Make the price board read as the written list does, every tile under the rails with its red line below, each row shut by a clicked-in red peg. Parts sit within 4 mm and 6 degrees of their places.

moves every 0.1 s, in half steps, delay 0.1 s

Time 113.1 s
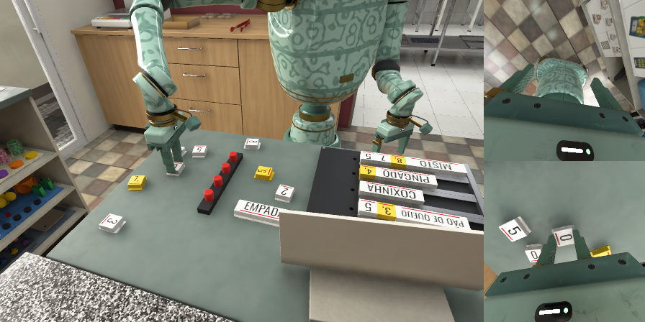C535 R451610401500600500474500403033e444518462 L613648453500600501410500457110e629599523

R514452496
R531452490
R555462477500502500500
R581472465
R600486458500502500500
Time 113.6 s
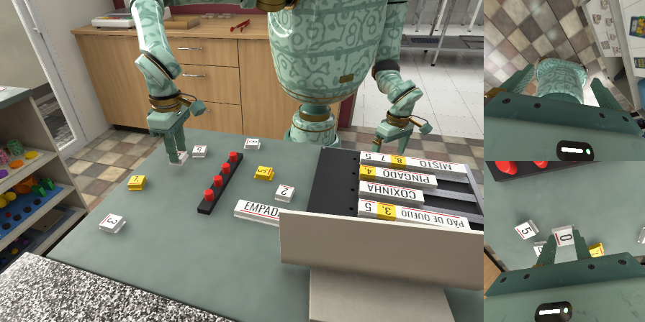C535 R457600398500600500474500404033e444517463 L613648453500600501410500457110e629599523

R609494454500502500500
R614500451500502500500
R616500451500502500500
R616500451
R614498451500502500500
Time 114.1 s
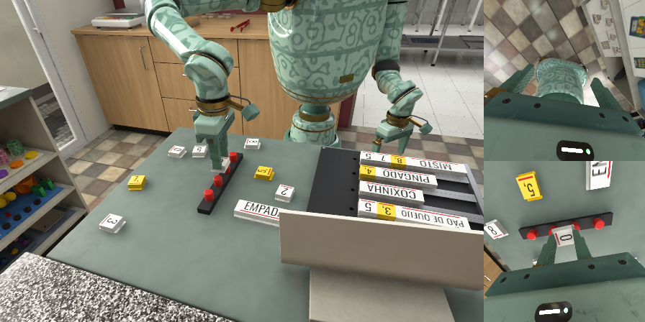C535 R485598386500600501472500404033e451524446 L613648453500600501410500457110e629599523

R614498451499504498500
R614498451e571524425
R612500452498502501500e577516429
R614498451498502501500
R615498453
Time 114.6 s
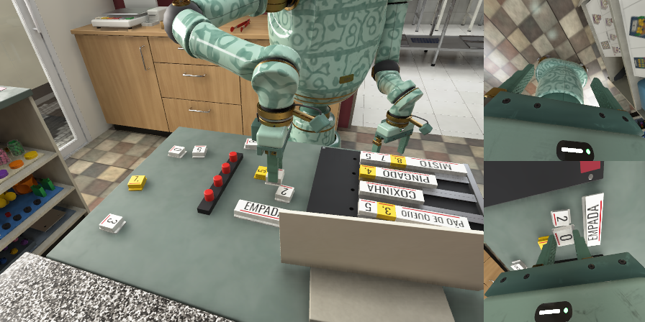C535 R515599373500600501469501405033e469531426 L613648453500600501410500457110e628599523

R611500455497502499500
R598504459
R582508464497502499500
R557512476
R534512487
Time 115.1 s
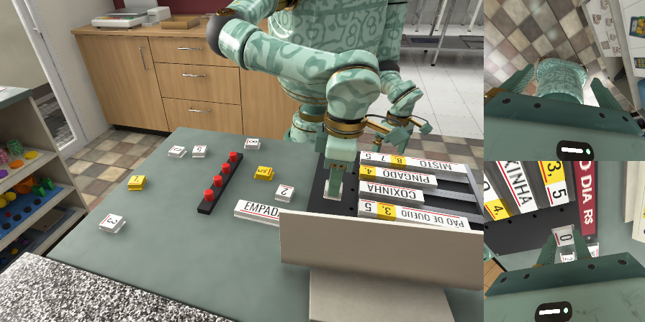C535 R542599361499600501468500405033e493535413 L613648453500600501410500457110e628599523

R513508494500500500500
hold
hold
R500500500
hold
hold
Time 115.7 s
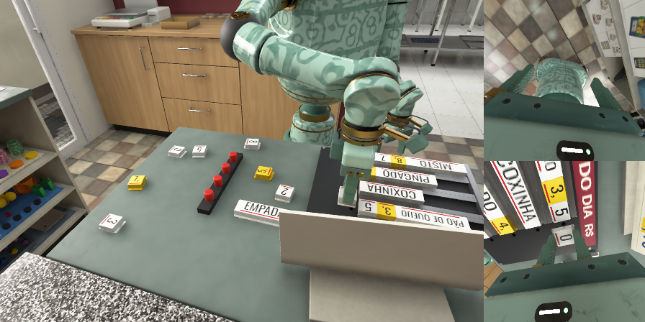C535 R547601359500600500468500405033e498536411 L613648453500600501410500457110e628599523

hold
hold
R498498501
hold
R498498501
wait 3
R503508501
R504518500
R505524497
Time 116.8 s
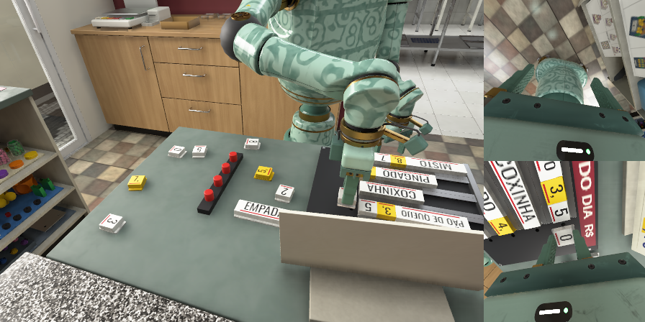C535 R547602359499600500468500405033e498536412 L613648453500600501410500457110e628599523

R504524498499500498500
R502520499
R500512500
R504504500
R510502498
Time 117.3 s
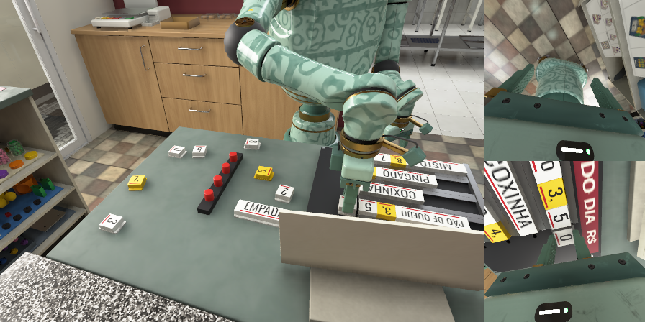C535 R548607359500600500468500405033e500539412 L613648453500600500410500457110e628599523

R520502495
R527502492
R533502489
R534502488
R527502492
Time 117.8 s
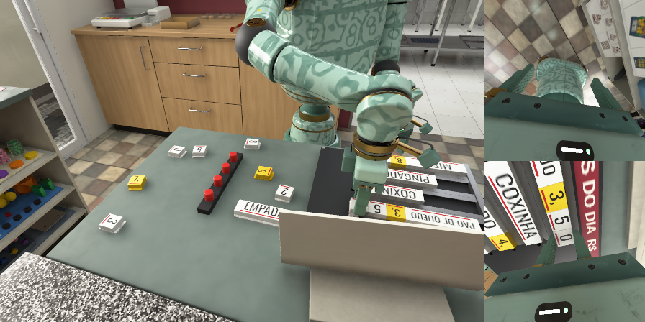C535 R553607357500600500468500405033e506540411 L613648453500600500410500457110e628599523

R519502493
R508502498
R502502499500500500517
hold
hold
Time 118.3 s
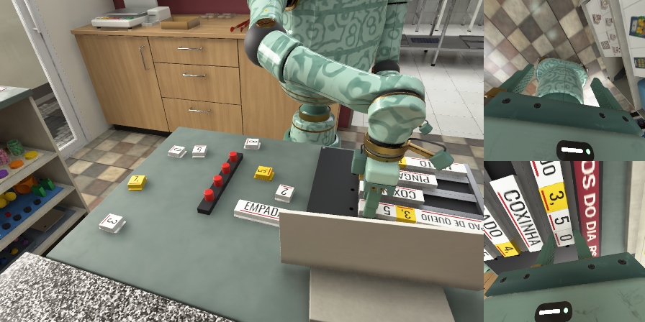C535 R557607355500600501468501405049e511540410 L613648453500600501410500457110e628599523

hold
hold
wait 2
R499478503
R497460503
R485454507
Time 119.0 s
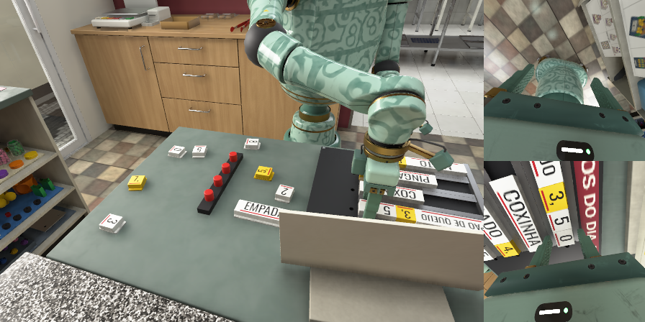C535 R557606355500600500468501405050e510539410 L613648453500600501410500457110e628599523

R467464511500500500488
R439478521
R412492530
R393500536
R382500541e392486543
